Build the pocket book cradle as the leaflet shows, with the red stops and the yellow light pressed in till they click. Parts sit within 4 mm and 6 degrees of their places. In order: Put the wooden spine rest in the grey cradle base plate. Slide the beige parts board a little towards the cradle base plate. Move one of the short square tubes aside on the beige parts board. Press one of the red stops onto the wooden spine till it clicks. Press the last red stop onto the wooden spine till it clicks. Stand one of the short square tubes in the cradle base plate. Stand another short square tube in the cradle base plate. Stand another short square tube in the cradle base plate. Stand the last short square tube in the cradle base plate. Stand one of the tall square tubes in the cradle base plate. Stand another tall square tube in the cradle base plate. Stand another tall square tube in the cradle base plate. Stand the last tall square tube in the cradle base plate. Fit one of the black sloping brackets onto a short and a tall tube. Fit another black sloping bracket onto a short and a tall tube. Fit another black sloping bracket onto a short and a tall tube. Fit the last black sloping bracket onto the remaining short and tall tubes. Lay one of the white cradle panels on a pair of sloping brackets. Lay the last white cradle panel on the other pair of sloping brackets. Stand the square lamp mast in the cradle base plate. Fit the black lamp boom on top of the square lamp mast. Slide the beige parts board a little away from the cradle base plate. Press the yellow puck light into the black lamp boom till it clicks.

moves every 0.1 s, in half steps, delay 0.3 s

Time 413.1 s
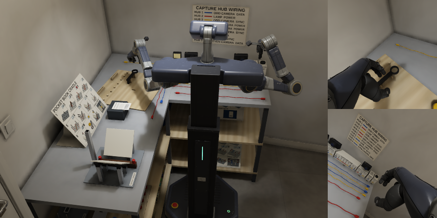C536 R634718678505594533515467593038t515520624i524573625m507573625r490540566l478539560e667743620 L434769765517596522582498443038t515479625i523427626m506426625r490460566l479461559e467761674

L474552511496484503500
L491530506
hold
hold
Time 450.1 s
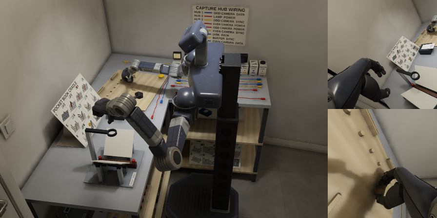C536 R417805762516588544406500534024t515529624i524567625m506567624r490540564l479539558e507757705 L428698510476594524566534433039t515480625i524427626m507427625r490459566l479461560e493725471

R487498525m501494498r500500497l500500498
R486498531t501522492m501495498l500500498
R484498534t501520493m501496498r500501497l500501498
R483498538t501519494i497489497m500497499l500501498
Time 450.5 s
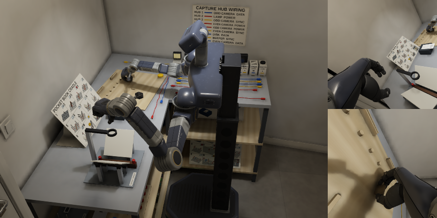C536 R416805764516589544406500534021t516529624i525567625m505563624r490540561l479540555e505755705 L428698510476594524566534434039t515480625i524427626m507427625r490459566l479461560e493725471

R483498538t500518494l500501498
R484498534t500517495i497490497m500497499r500501498
R490498520t501516495m500498499l500501499
R498498509r499501499
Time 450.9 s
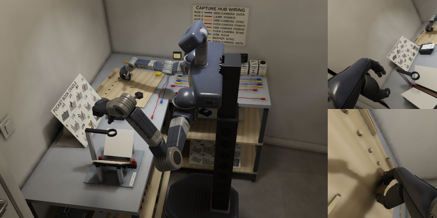C536 R412805772516589544406500534021t516529624i525567625m506564624r490541558l478541552e497750703 L428698510476594524566534434039t515480625i524427626m507427625r490459566l479461560e493725471

Rt501516495i498491498r499502499
Rm501498499
Rt501517495i498490498
R504500499500500500500i498489497
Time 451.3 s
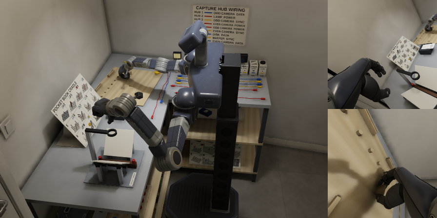C536 R410805776516589544406500534022t515529624i524567625m505564624r490542556l478542551e486742699 L427698510476594524566534433039t515480625i524427626m507427625r490459566l479461560e493725471

hold
hold
hold
hold
hold
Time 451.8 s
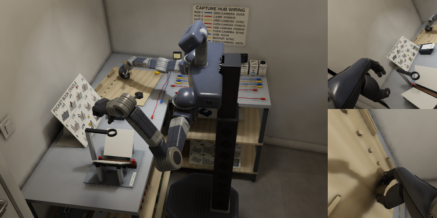C536 R410805776515589544406500534022t515529624i525568625m506564624r490543556l478542551e486742699 L428698510476594524566534433039t515480625i524427626m507427625r490459566l479461560e493725471

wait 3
Rt500508498i499495499m500499500
Rt500499500i500501500m500501500
Rt500498500i500502500m500502500
Rt500497500i500503500m500503500
Rt500497500i500503500m500504500
R504498497t500491500i500508500m500510500r500498502l500499502
Rt500491500i499507500m500510500r500499504l501498503
Ri499504500m500507501r501497505l501498506
Rr500499506l500500504
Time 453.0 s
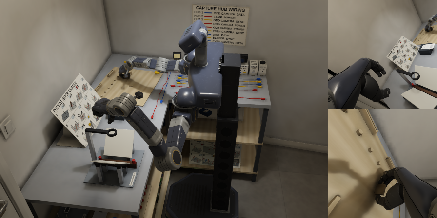C536 R410806776516589544406500534028t515526624i525571625m506567624r490543556l478542551e486742699 L427698510476594524566534433039t515480625i524427626m507427625r490459566l479461560e493725471

Rr500500504l500500503
R501484494r500500504l500500502
R497464484t500499500m500501500r500500502
R499446476t500491500i500509500m500509500r500500502
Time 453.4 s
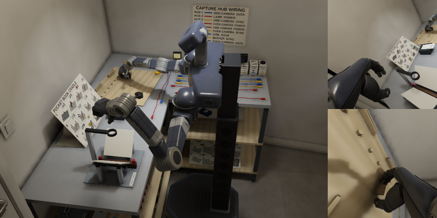C536 R410806776516589544406500534045t515517624i524577625m506577625r490540562l478540557e487742699 L428698510476594524566534433039t515480625i524427626m507427625r490459566l479461560e493725471

R507434472498502502500l501500501
R537444489493510505500i500507500r500500501
R576468514485518509500
R600486534480522512500l500499501
